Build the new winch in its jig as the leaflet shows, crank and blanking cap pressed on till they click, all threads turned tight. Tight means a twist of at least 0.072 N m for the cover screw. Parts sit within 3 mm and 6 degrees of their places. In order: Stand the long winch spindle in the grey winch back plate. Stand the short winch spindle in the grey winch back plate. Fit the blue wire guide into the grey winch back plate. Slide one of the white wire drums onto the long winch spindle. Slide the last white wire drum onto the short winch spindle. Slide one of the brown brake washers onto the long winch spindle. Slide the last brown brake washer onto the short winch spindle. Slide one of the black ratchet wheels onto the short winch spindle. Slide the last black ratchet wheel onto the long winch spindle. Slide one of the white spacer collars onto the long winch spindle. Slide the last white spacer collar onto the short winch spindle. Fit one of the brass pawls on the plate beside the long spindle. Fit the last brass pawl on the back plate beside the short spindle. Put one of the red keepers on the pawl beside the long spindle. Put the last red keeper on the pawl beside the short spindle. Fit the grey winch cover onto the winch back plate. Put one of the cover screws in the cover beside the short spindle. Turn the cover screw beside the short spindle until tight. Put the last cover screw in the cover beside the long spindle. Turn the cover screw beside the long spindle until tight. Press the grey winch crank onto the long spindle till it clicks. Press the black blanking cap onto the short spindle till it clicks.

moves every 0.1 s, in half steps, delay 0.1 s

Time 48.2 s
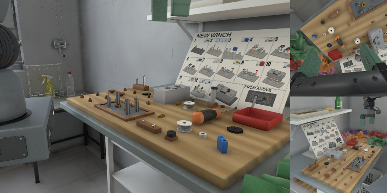C514 R512483379500600499466501594094e428423374

hold
R500502506
R497508518500500500492
R493518540
R491526563500498500489
R488532582
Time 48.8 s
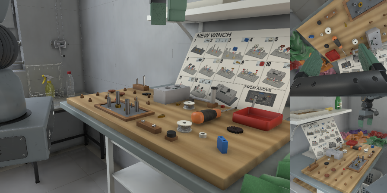C514 R511487388500600499465501594079e428423376

R485538594500498500492
R485540598
R485542600502498499492
R486542598502496499500
R486540598502496501493
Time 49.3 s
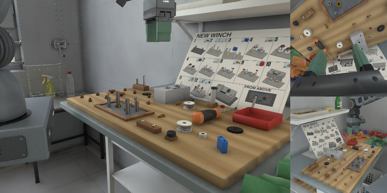C514 R507498414500600499463501593062e432424383

R485540600
R485540600500498500492
R485542600
R486542598502498499493
R486540598
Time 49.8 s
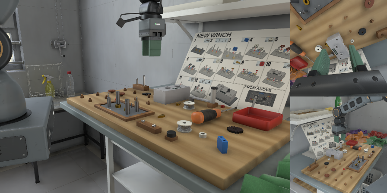C514 R502509441500600499461501592040e439429395

R485540600502498499492
R485542600
R487542599502498499494
R487538593
R488536587500498500497
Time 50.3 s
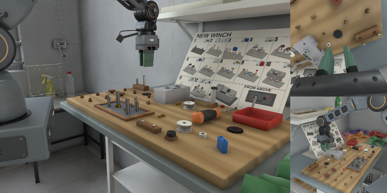C514 R498520468500600500460501592026e444440411

R491532571
R493528554502498501500
R496522537
R499518519
R500512508
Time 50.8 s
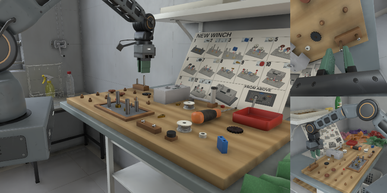C514 R496527481500600500459500591023e447448420

hold
hold
R500500500
R501506502
R501514504
R501522504
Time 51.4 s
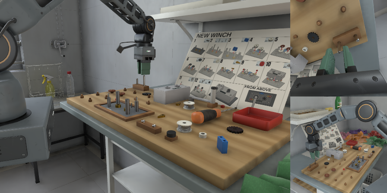C514 R497529482500600500459500591023e447449421

R500524500
R500518500
R500512500
R500506500
hold
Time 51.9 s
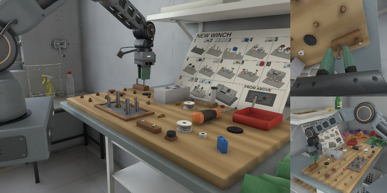C514 R497534482500600500459500591023e448451422

R500500500499500498477
hold
hold
hold
hold
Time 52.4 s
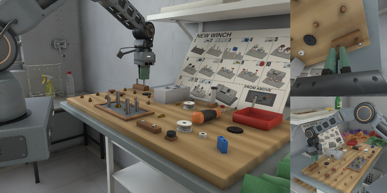C514 R497534482501600500458500591007e448451422

hold
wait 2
R500494500
R500488500
R500476500
R499466496
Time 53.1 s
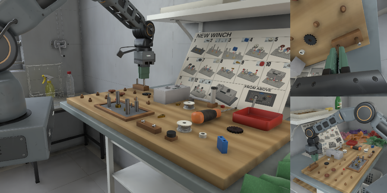C514 R496532482500600500459500591006e447450421

R495464483
R492466465
R485474442
R477484421
R473488408
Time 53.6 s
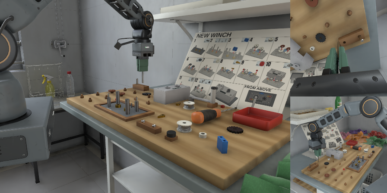C514 R494524472501600500458500591006e442439412

R472490404
R473490406
R472490404
R472488404
R473490406
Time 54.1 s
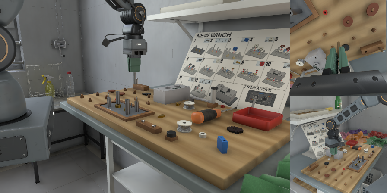C514 R486521446501600501458500591006e432427395

R473490408
R475490412
R478492423
R482498437
R487516448
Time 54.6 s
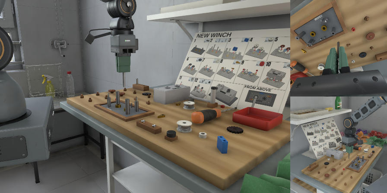C514 R480519423501600500458500591006e422422382

R489532455
R493538467
R494536479
R497530488
R498518494
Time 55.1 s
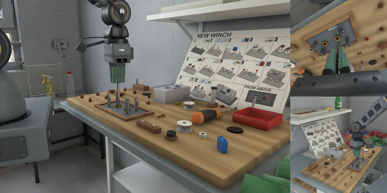C514 R477528414500600500458500591006e423422382

R499508498
hold
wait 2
R500500500
R500502500
R500506500
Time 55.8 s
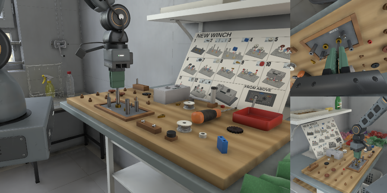C514 R477530413500600500458500591006e424422382

R500508500
R500508500
R500508500
R500508500
R500508500
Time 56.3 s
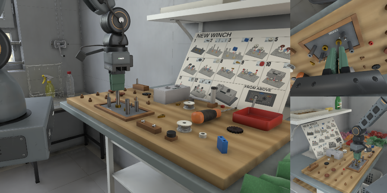C514 R477532413500600500458500591006e425422383

R499506498
hold
R500502500
hold
hold
R500500500
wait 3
R500500500500500500510
hold
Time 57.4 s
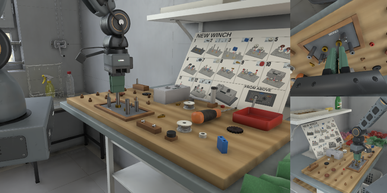C514 R477533413500600500458500591006e426423383

hold
hold
hold
hold
R500494500
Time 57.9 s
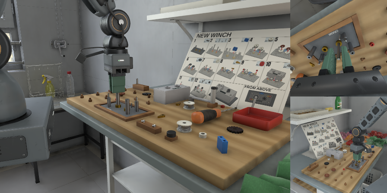C514 R477533413500600500458500591016e426423383

R500476500
R502464506
R503466524500502500500
R508478548500504500500
R511492574500506500500
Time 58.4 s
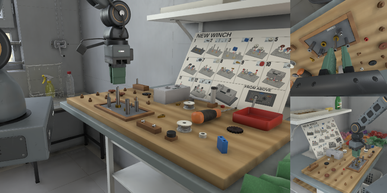C514 R478526419501600500460500592016e423422383

R514502594500508500500
R515506604500510500500
R516508606500510500503
R516508608502510501500
R516508606502510501500
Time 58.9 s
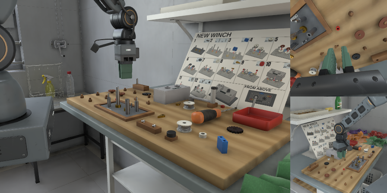C514 R482527446500600499468501595016e433428398

R516508606502510499500
R516508608502510499504
R518508605500510500500
R517508601500510500500
R515508596502510499500
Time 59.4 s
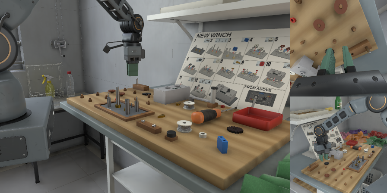C514 R486529475500600499477501597021e441441415

R514508583502508499500
R511508566502506499500
R508510548502504499500
R506512527
R504510513
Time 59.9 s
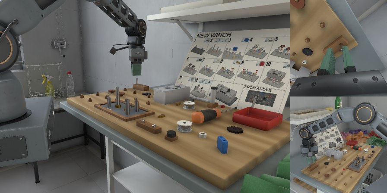C514 R488531491500600500482500598021e444452426

hold
hold
hold
R502508499
R502516499501502502500
R502522499
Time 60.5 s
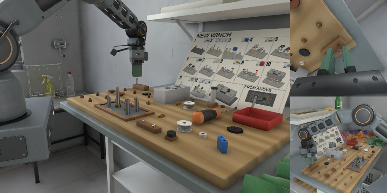C514 R489533492500600500482500598021e445453426

R500524500500500500500
R500518500
R500512500
hold
hold
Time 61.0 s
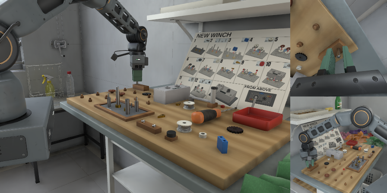C514 R489538492500600500483500598021e445455427

R500500500500500500479
hold
hold
hold
hold
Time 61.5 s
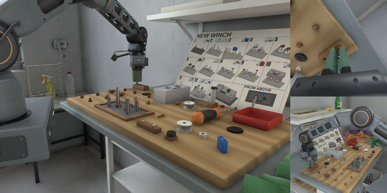C514 R489538492500600500483500598007e445455427

hold
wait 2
R500494500
R500486500
R500476500
R499468496
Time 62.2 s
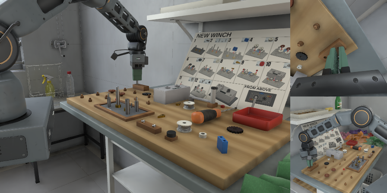C514 R489535492500600500483500598006e445454427

R499464484
R498468463
R498480436
R496490414
R495494402
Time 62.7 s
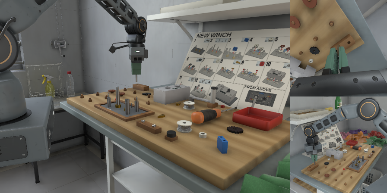C514 R488528479500600501482499598006e442443417

R496494399
R495494397
R495496397
R496496399
R496496399
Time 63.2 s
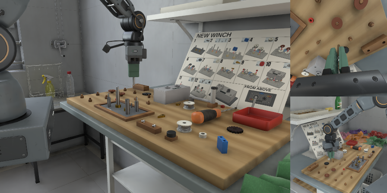C514 R487527451500600501483499598006e437431401

R495496397
R493496398
R494496400
R497496401
R497496411
